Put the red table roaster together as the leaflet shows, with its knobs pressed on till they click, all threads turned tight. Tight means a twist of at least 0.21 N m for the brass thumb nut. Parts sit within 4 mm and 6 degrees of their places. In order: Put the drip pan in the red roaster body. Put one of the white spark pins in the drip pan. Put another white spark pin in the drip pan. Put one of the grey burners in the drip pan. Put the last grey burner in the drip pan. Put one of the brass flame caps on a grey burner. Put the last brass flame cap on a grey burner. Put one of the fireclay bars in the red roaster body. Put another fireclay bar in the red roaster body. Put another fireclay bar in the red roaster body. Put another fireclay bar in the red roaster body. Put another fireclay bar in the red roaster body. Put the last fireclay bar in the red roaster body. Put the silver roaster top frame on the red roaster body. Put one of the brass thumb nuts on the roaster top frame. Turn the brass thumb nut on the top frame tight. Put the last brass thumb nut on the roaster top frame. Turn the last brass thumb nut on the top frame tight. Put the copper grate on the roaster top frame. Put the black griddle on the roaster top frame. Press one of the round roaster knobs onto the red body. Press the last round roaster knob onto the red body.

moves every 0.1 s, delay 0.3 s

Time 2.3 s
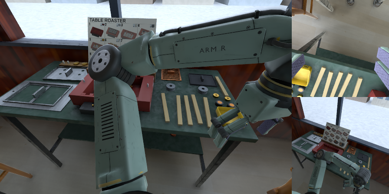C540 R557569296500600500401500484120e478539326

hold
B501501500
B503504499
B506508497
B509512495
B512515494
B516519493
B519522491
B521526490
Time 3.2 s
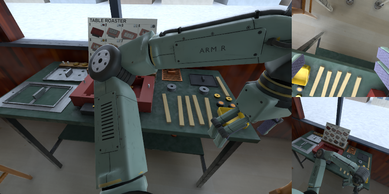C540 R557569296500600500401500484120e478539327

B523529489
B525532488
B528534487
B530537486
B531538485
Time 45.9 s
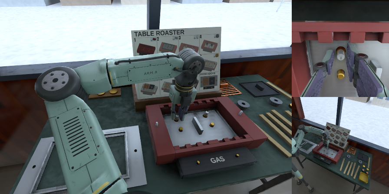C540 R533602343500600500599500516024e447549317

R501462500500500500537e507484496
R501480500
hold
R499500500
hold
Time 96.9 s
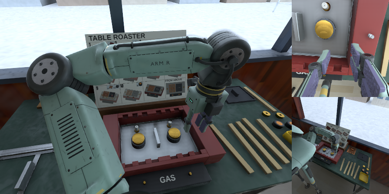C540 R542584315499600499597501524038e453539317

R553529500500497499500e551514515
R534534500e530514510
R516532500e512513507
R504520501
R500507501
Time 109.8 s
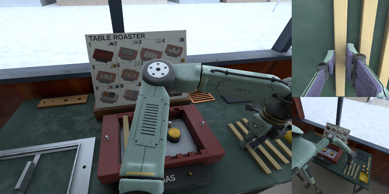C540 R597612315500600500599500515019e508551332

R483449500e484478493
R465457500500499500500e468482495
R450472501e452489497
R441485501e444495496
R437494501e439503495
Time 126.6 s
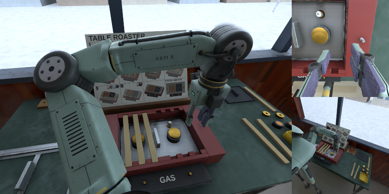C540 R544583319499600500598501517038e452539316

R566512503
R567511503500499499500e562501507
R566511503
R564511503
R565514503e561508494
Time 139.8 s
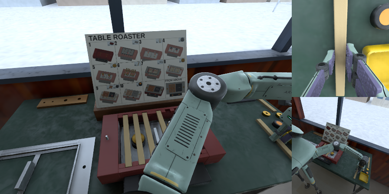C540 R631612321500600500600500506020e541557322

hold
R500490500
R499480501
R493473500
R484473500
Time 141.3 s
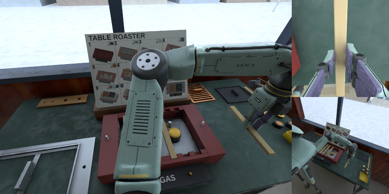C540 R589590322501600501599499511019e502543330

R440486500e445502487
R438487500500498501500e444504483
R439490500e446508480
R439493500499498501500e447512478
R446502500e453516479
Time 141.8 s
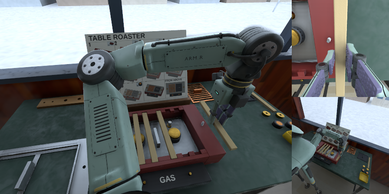C540 R556583322501600500599499513019e470542326

R456512500499499501500e459510476
R472520500e471502478
R486523500e484502487
R495515501
R499505501
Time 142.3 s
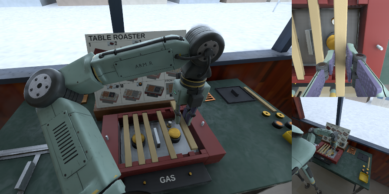C540 R528585322501600500599499516019e443548314

R500500500
hold
hold
R500502499
R500504499
R500505499500499500500
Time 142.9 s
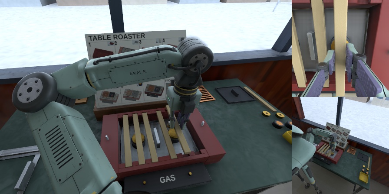C540 R526590322500600500599500516019e439549311

R500505500
R500505500
R500504500
R500503500500499500500
R500502500500498500500
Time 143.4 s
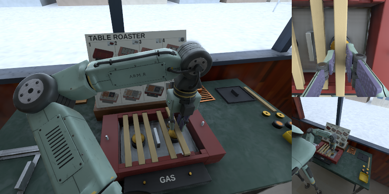C540 R526592322500600500599500517019e438550311

R500502500500501500500
R501501500500503500500
R501501500
R500501500499500499500
R500502500500499500500
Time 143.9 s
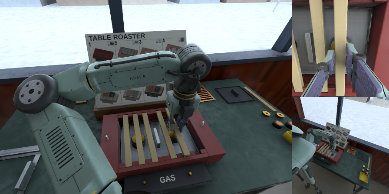C540 R526594322500600501599500517019e438551311

R500504500
R500504500500500500500
R500504500
R500504500e500499499
R500504500
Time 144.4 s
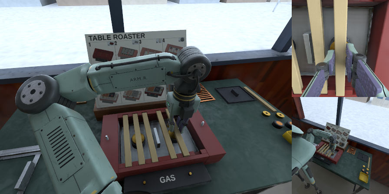C540 R526595322500600500599500517019e438551312

hold
hold
R500500500
hold
hold
hold
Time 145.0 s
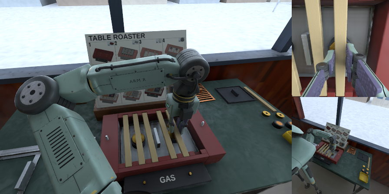C540 R526596322500600500599500516019e438552312

R500500500500500500510
R500500500500500500508
hold
hold
hold
hold
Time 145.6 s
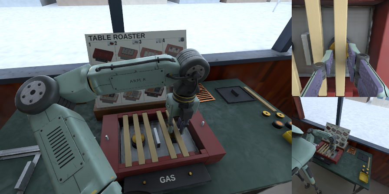C540 R526596322500600500599500516027e438552312

R500493500
R500484500500500500511
R500472500
R500463500e505481496
R500466499e505481495
R500474499
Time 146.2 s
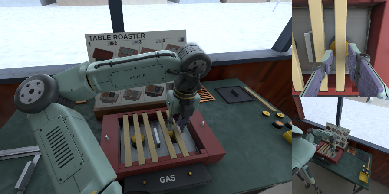C540 R526590322500600500599500516034e439549311

R500487500
hold
hold
hold
hold
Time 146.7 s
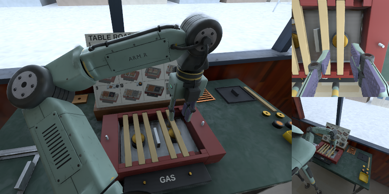C540 R526578322500600500599500516038e440544310

hold
B499497500
B498492500
B497486500
B496480500
B494474500
B493470501
B492466501
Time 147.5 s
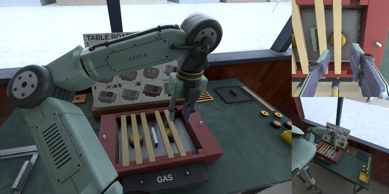C540 R526578322500600500599500516038e441544310

B492463501
B491461500
B490458500
B490458500
B491457501
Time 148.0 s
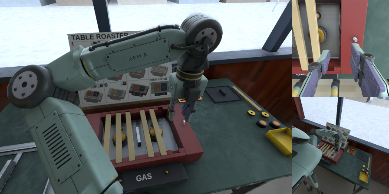C540 R526578322500600500599500516038e441544310

B491458501
B491459500
B491462500
B492465501
B493469501
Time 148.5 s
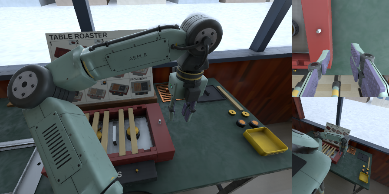C540 R526578322500600500599500516038e440544310

B494473500
B495478500
B496484500
B497489500
hold
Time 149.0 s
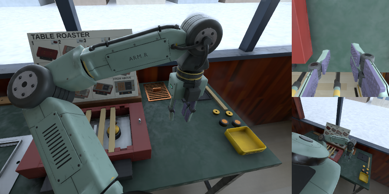C540 R526578322500600500599500516038e440544310

hold
hold
hold
hold
hold
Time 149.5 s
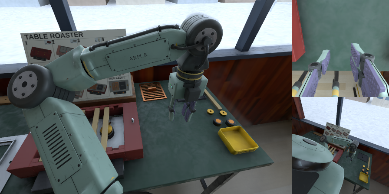C540 R526578322500600500599500516038e440544310

R510503509
R520506519
R524509523
R524508522e522497514
R524508522
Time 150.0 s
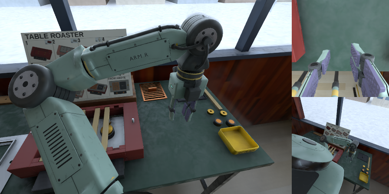C540 R528579323500600500599500516038e442544311

R524508523
R528509526
R532510530e531501516
R537512535e537502517
R540513538e542505518
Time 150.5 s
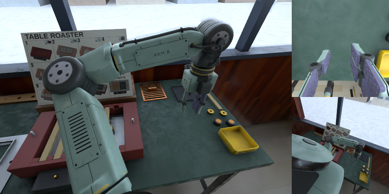C540 R541583335500600499599500516038e455543320

R543514539e546508517
R544515541e549509515
R544515541e552511513
R543514541e552511509
R543514540e555512505
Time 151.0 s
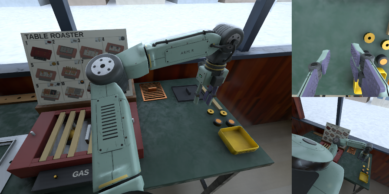C540 R561589353500600499599501516038e476546329

R541514538e556512501
R533511531e548510498
R523508522e534507496
R512504511
R504501504
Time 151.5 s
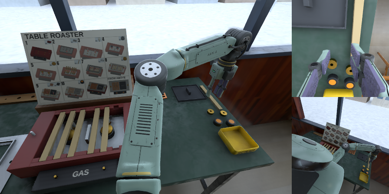C540 R584597374500600498599501516038e506552333

hold
hold
R500514501
R500527501
R500532501
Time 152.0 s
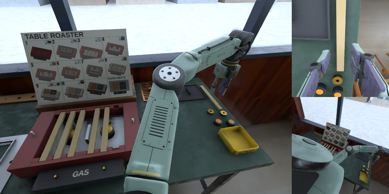C540 R590599380500600499599500516038e516554332

R500525500
R500515499
hold
hold
R500499500501500500470
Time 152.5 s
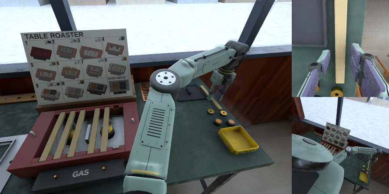C540 R590610380500600500599500516038e514560333

hold
R500500500
hold
hold
hold
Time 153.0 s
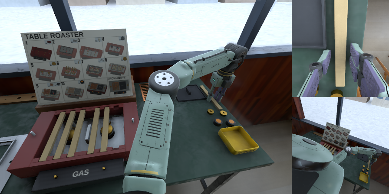C540 R590612380500600501599500516033e513561334

hold
hold
hold
hold
R500490500e501492498
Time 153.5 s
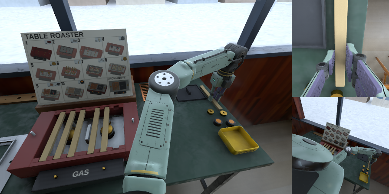C540 R590612380500600501599500516019e513561334

R498481499e501488498
R488478493e487486500
R475481487
R459481480
R449480474e439486498
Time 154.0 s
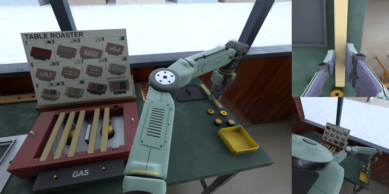C540 R590608380500600500599500516019e513558333

R443480470e435485493
R443481470e438487488
R442483470e439490484
R441484470e442491480
R442485469e444495477
